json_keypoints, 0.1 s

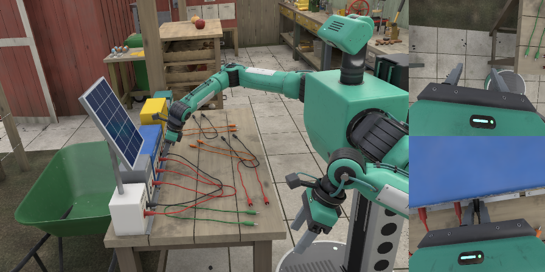R 714 -291 908, 42 -6 -91, -13 -99 0, 14. L 397 449 1034, 41 -11 -91, -25 -97 0, 66. Base. Camera 647 1039 1610, -8 -90 -44, -99 12 -8
{"right": {"points": [663.5, -283.6, 1016.6, 715.9, -274.1, 907.8, 711.6, -307.3, 907.9]}, "left": {"points": [347.8, 461.2, 1142.2, 386.3, 406.8, 1033.5, 407.8, 490.4, 1033.5]}, "base": [0.0, 0.0, 0.000]}

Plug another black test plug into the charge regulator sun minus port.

{"right": {"points": [662.6, -283.5, 1017.6, 716.0, -266.0, 908.8, 709.7, -315.2, 909.0]}, "left": {"points": [347.7, 461.2, 1142.3, 386.2, 406.9, 1033.5, 407.7, 490.4, 1033.6]}, "base": [-0.1, 0.0, 0.000]}
